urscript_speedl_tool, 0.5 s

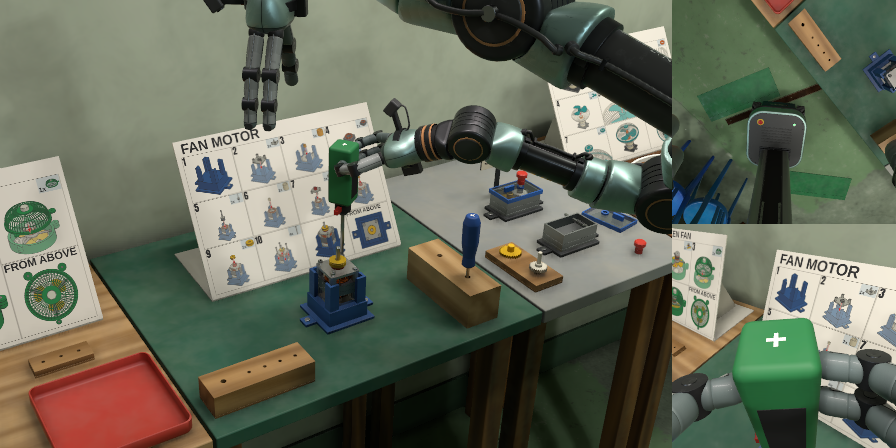R 22 669 1404, -85 38 37, 40 2 91, 36, tips 0 -29 130, 12 24 130, -12 25 130. L -69 416 1058, 2 100 -1, 21 1 98, 126, tips 0 75 145, 12 -74 147, -12 -74 147. Base. Camera 964, 1 49 87, 100 -1 0

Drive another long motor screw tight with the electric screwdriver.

speedl(in_tool([-0.003, 0.000, 0.002, 0.00, 0.00, 0.00]), a=5) # right
rq_move(212) # right
set_thumb([0.000, 0.000, 0.000]) # right
set_index([0.000, 0.000, 0.000]) # right
set_middle([0.000, 0.000, 0.000]) # right
speedl(in_tool([0.001, 0.001, 0.001, 0.00, 0.00, 0.00]), a=5) # left
rq_move(0) # left
set_thumb([0.000, 0.000, 0.000]) # left
set_index([0.000, 0.000, 0.000]) # left
set_middle([0.000, 0.000, 0.000]) # left
set_base([0.000, 0.000, 0.000])
